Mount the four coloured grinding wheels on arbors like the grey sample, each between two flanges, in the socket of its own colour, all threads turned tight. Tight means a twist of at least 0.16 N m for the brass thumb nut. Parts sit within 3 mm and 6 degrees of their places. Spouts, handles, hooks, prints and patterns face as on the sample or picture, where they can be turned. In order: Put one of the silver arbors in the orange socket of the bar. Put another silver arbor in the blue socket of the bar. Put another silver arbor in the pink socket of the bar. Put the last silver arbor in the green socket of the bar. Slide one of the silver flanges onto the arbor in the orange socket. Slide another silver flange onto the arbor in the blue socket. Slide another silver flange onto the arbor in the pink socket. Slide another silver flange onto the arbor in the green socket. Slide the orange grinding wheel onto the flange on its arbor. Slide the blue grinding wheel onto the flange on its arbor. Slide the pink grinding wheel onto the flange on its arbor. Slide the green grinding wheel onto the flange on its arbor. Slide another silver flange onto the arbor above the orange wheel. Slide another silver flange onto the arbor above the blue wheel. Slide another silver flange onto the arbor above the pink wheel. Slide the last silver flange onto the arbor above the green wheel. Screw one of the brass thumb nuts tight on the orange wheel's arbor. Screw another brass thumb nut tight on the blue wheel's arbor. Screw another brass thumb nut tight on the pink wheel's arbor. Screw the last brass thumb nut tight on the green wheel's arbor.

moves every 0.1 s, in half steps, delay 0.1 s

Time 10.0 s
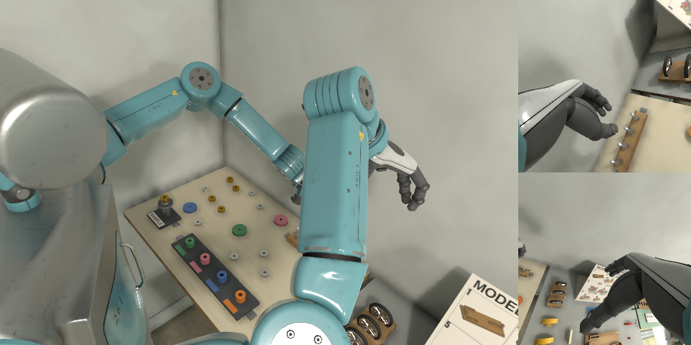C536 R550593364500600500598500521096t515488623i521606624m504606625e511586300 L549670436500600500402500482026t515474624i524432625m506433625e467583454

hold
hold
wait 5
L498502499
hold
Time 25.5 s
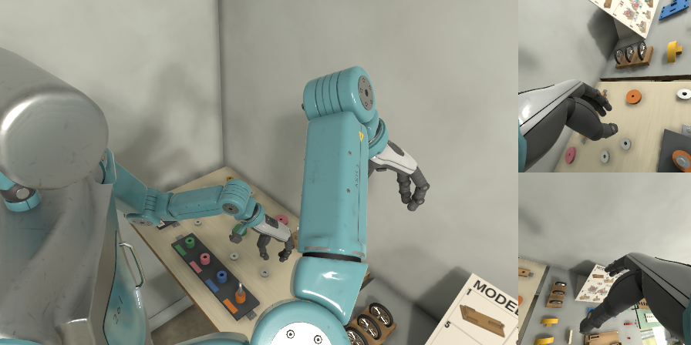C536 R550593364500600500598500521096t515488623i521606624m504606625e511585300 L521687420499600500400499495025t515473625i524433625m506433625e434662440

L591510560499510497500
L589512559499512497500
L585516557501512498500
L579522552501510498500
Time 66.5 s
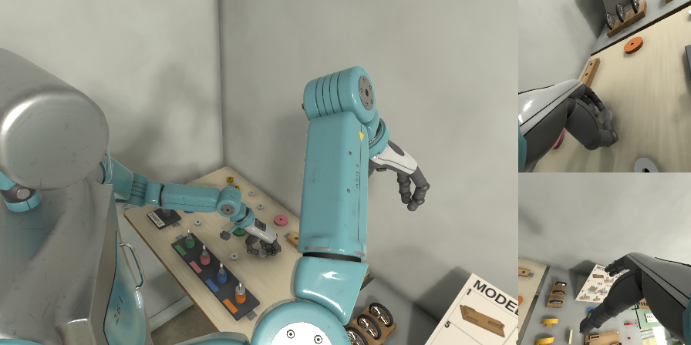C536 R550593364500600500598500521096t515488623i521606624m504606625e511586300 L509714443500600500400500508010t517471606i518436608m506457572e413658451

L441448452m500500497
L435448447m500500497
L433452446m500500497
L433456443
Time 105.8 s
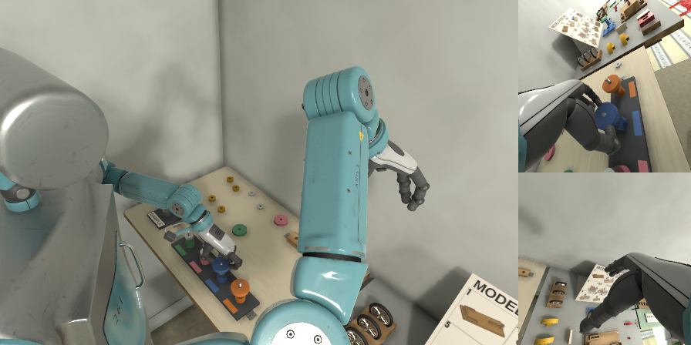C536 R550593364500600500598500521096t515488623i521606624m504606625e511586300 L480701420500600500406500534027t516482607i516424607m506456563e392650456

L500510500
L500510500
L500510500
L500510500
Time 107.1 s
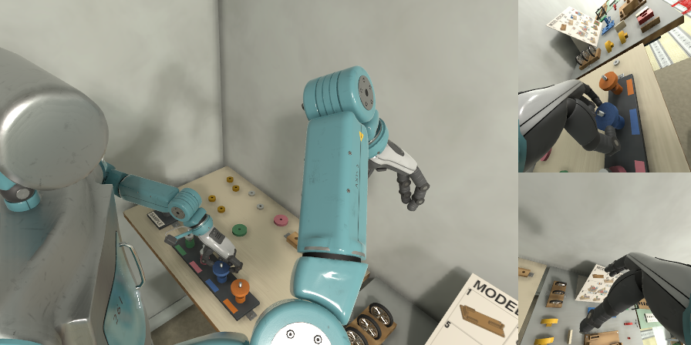C536 R550593364500600500598500521096t515488623i521606624m504606625e511586300 L480702419500600500406500534030t516484607i516422608m506456563e391650456

L511458514500496500500t499504504i499497504m500501503
L524472532500494500500t500503503m500500506
L542488558500490500500m500501507
L556500578500484500500m500500506
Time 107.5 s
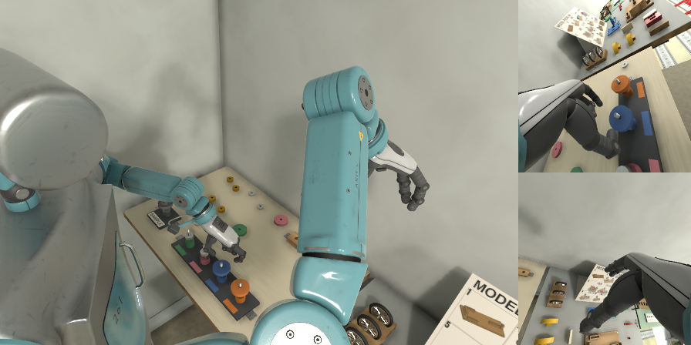C536 R550593364500600500598500521096t515488623i521606624m504606625e511586300 L485696426500600500405500530035t515488611i515419612m506456569e395647459

L563508588500482500500m500500505
L565514592500482500500
L565516592500482500500m500500502
L566518590500482500500
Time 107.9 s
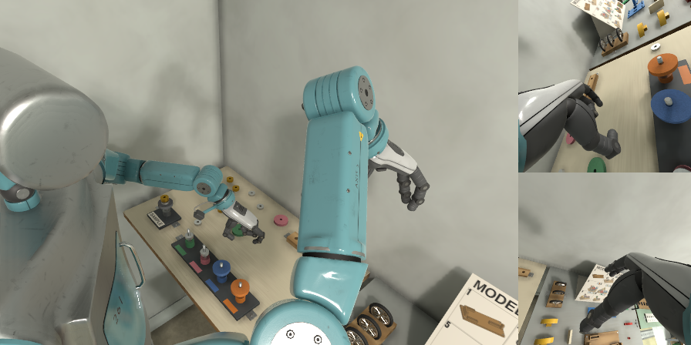C536 R550593364500600500598500521096t515488623i521606624m504606625e511586300 L499698445499600500402499517035t515488611i515419612m506456574e404648461

L566520590501482498500
L566522590501482498500
L565524592501482498500
L564526589503482499500
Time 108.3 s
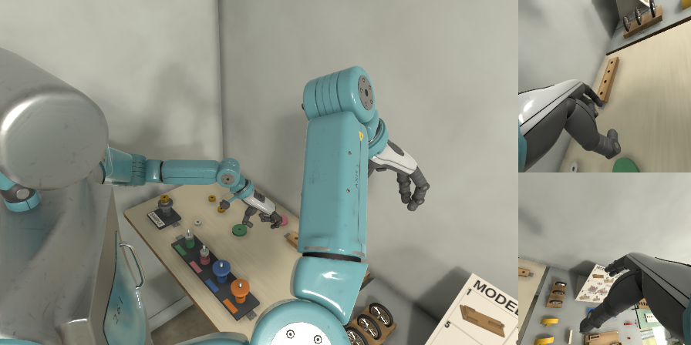C536 R550593364500600500598500521096t515488623i521606624m504606625e511585300 L513703464500600499400500504035t515488611i515419612m506457574e418649460

L562530586503482499500
L557532581502484501500
L546532564500488500500
L532530543501492498500
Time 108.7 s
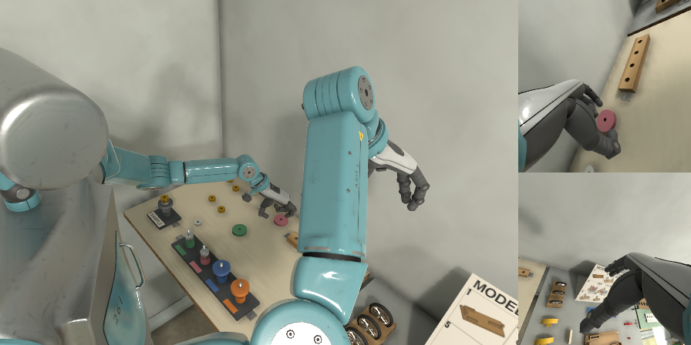C536 R550593364500600500598500521096t515488623i521606624m504606625e511585300 L524709480499600499400499493035t515488611i515419612m506457574e434649457

L516520522503496499500
hold
hold
hold
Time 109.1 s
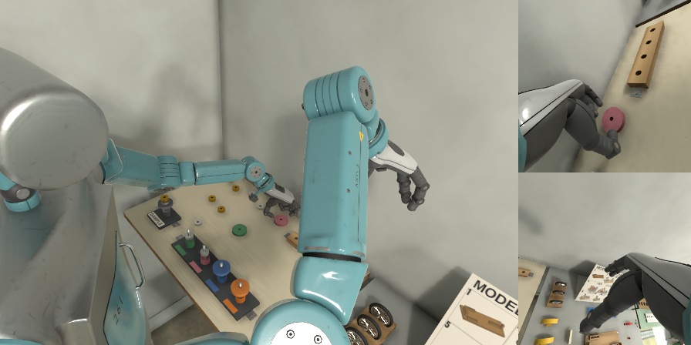C536 R550593364500600500598500521096t515488623i521606624m504606625e511585300 L526711483500600500400500492035t515488611i515419612m506457574e438648455

L500510500
L500520500
L500522500
L500520500
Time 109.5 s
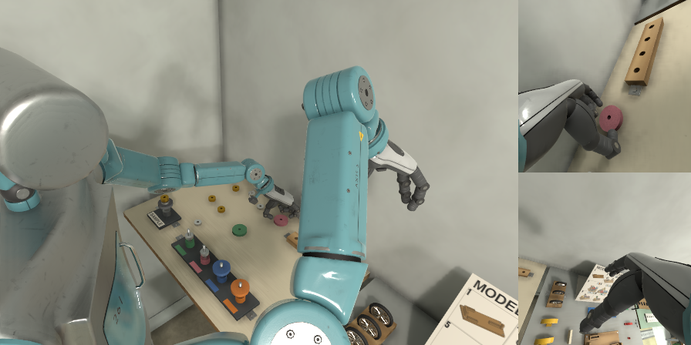C536 R550593364500600500598500521096t515488623i521606624m504606625e511586300 L526714483500600500400500492035t515488611i515419612m506457574e439649454

L500516500
L500512500
hold
hold
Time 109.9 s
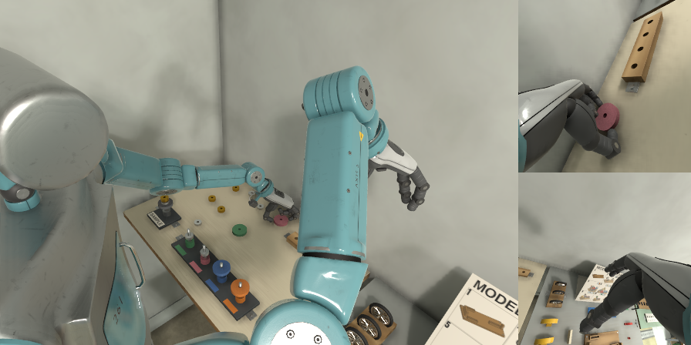C536 R550593364500600500598500521096t515488623i521606624m504606625e511585300 L527717483500600500400500492035t515488611i515419612m506457574e441649453

hold
L500504500500498500500t501495496i501505496
hold
L500504500
L500502500t500496498i500503499
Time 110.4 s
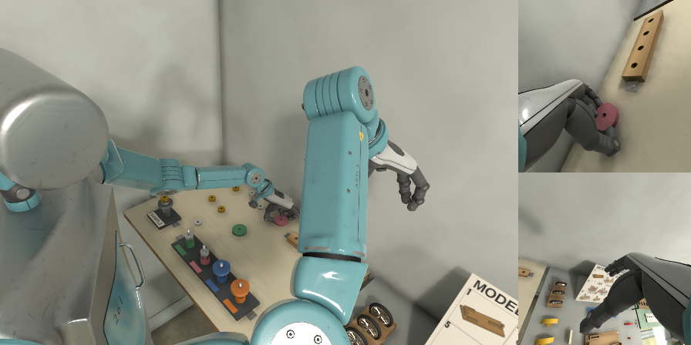C536 R550593364500600500598500521096t515488623i521606624m504606625e511586300 L526717483500600500400500491028t516483607i516424608m506457574e441649453

L500502500500502500500t500499500i500501500
Lt500497499i501503499m500500499
Lt500496499i501505498m500500497
L499498497t500494499i501506498
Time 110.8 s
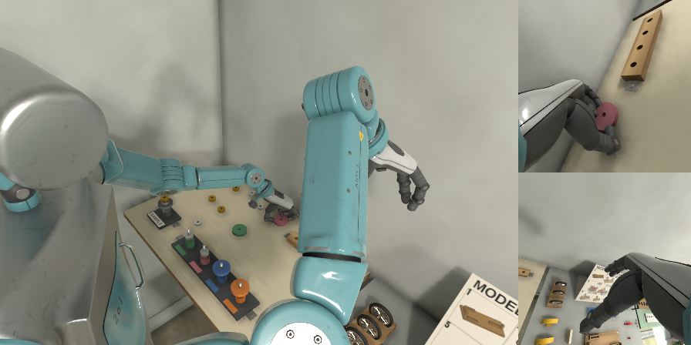C536 R550593364500600500598500521096t515488623i521606624m504606625e511585300 L526718483500600500400500492026t516482606i517424607m506456573e441649453

L496484495t500495499m500500497
L487468491i501506499m500500497
L467456476500502500500m500500497
L447452459500504500500m500500497
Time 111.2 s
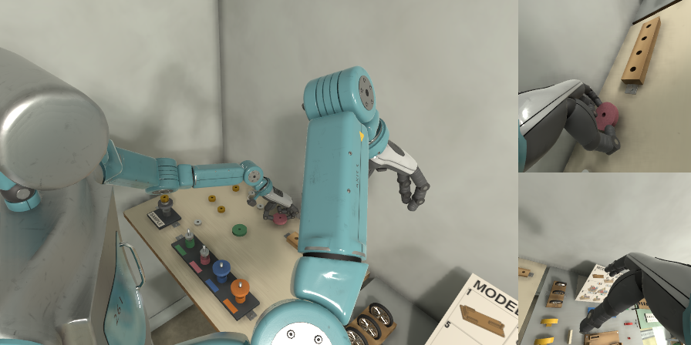C536 R550593364500600500598500521096t515488623i521606624m504606625e511585300 L523712480500600500400500492026t516481606i517425607m506456569e433650456

L433454447500506500500
L427460440498506499500m500500497
L424466438497506501500
L422470437499506502500t501495499m500500497e413486512
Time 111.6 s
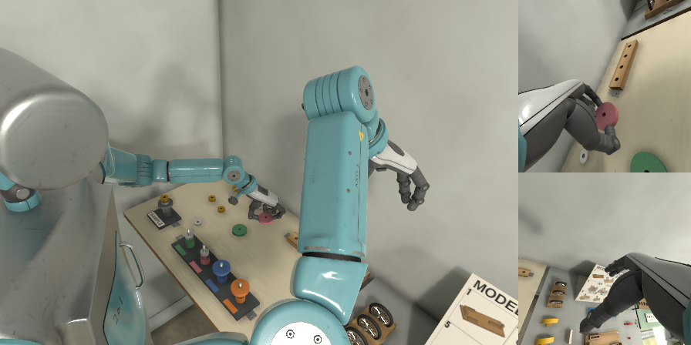C536 R550593364500600500598500521096t515488623i521606624m504606625e511586300 L509703469500600500400500496026t516481606i517425607m506456566e413649461

L422472437499508502500
L422476437498508499500
L420478437498506499500m500499499
L420480437499506502500
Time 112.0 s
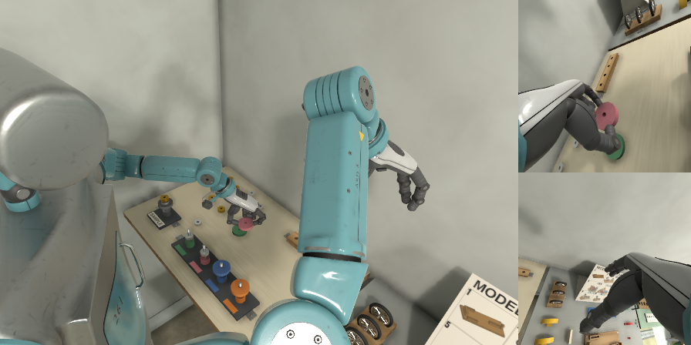C536 R550593364500600500598500521096t515488623i521606624m504606625e511586300 L492698456501600500400501501026t517481607i517425607m506456564e396644462

L420482437499508502500
L420486437499508502500
L424490438499506502500
L428494443499506502500e432494465
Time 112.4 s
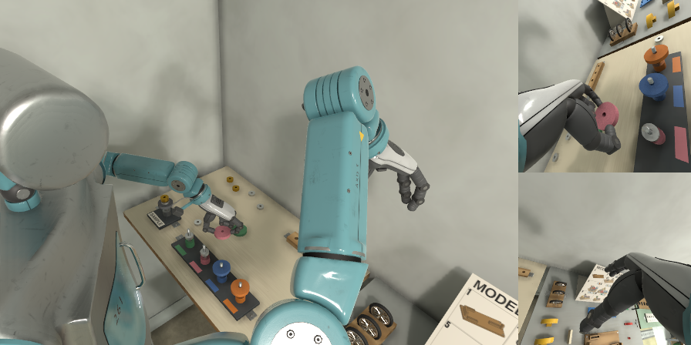C536 R550593364500600500598500521096t515488623i521606624m504606625e511586300 L475695442500600500400500506026t517481607i517425607m506455563e381640459

L444502456e446498465
L461510471500504500500e464498475
L480508485e484498487
L494504495e495500497
